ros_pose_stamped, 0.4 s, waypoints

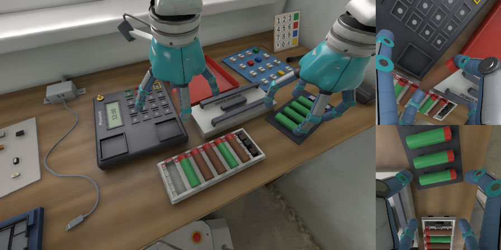R 340 -250 72, 0 0 -100, -90 44 0, 90, tips 0 -52 123, 52 0 123, 0 52 123, -52 0 123. L 379 -18 88, 9 1 -100, 98 15 9, 59, tips 0 36 123, 76 0 122, 0 -37 123, -76 0 122. Base. Head -7 53. Camera 150 -9 311, 59 -7 -80, -12 -99 0
right_pose: {position: {x: 0.3400, y: -0.2499, z: 0.0718}, orientation: {x: 0.527, y: -0.850, z: 0.003, w: 0.000}}
right_gripper: {position: 0.0903}
right_thumb: {thumb_x: 0.0000, thumb_y: -0.0518, thumb_z: 0.1232}
right_index: {index_x: 0.0522, index_y: 0.0000, index_z: 0.1227}
right_middle: {middle_x: 0.0000, middle_y: 0.0519, middle_z: 0.1229}
right_ring: {ring_x: -0.0522, ring_y: 0.0000, ring_z: 0.1229}
left_pose: {position: {x: 0.3789, y: -0.0182, z: 0.0875}, orientation: {x: 0.652, y: 0.756, z: 0.034, w: 0.032}}
left_gripper: {position: 0.0592}
left_thumb: {thumb_x: 0.0000, thumb_y: 0.0357, thumb_z: 0.1231}
left_index: {index_x: 0.0760, index_y: 0.0000, index_z: 0.1222}
left_middle: {middle_x: 0.0000, middle_y: -0.0369, middle_z: 0.1231}
left_ring: {ring_x: -0.0761, ring_y: 0.0000, ring_z: 0.1217}
base: {forward: 0.0000, left: 0.0000, turn_left: 0.000}
head: {pan: -0.119, tilt: 0.931}

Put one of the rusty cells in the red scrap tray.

right_pose: {position: {x: 0.3397, y: -0.2498, z: 0.0717}, orientation: {x: 0.527, y: -0.850, z: 0.003, w: 0.000}}
right_thumb: {thumb_x: 0.0000, thumb_y: -0.0515, thumb_z: 0.1231}
right_index: {index_x: 0.0525, index_y: 0.0000, index_z: 0.1227}
right_middle: {middle_x: 0.0000, middle_y: 0.0523, middle_z: 0.1228}
right_ring: {ring_x: -0.0525, ring_y: 0.0000, ring_z: 0.1229}
left_pose: {position: {x: 0.5003, y: -0.0354, z: 0.0801}, orientation: {x: 0.713, y: 0.698, z: 0.050, w: 0.047}}
left_gripper: {position: 0.0448}
left_thumb: {thumb_x: 0.0000, thumb_y: 0.0247, thumb_z: 0.1205}
left_index: {index_x: 0.0759, index_y: 0.0000, index_z: 0.1222}
left_middle: {middle_x: 0.0000, middle_y: -0.0221, middle_z: 0.1200}
left_ring: {ring_x: -0.0760, ring_y: 0.0000, ring_z: 0.1218}
base: {forward: 0.0001, left: 0.0000, turn_left: 0.000}
